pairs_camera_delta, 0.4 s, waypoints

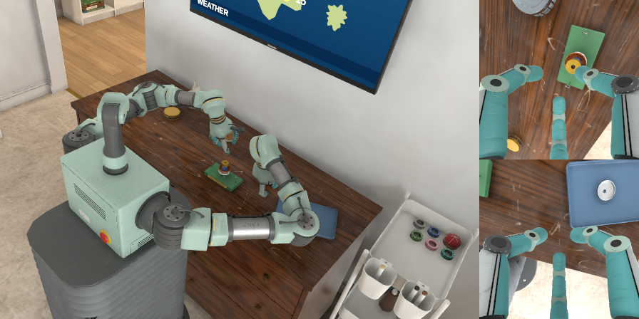R 101 98 1525, 10 58 81, 64 59 -50, 33, tips 0 -25 147, 21 12 146, -21 12 146. L -51 -55 1663, 18 63 76, 8 76 -65, 46, tips 0 31 147, 27 -16 147, -27 -16 146. Base. Camera 1216, 12 -75 -65

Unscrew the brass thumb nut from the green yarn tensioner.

R: position x=+0 y=+0 z=+0 grip=+1 thumb thumb_x=+0 thumb_y=+1 thumb_z=+1 index index_x=+0 index_y=+0 index_z=+0 middle middle_x=+0 middle_y=+0 middle_z=+0 | L: position x=-6 y=+37 z=+30 rotation rx=-9.5 ry=-10.4 rz=+14.6 grip=+1 index index_x=+0 index_y=+0 index_z=+0 middle middle_x=+0 middle_y=+0 middle_z=+0 | base forward=+0 left=+0 turn_left=+0.0
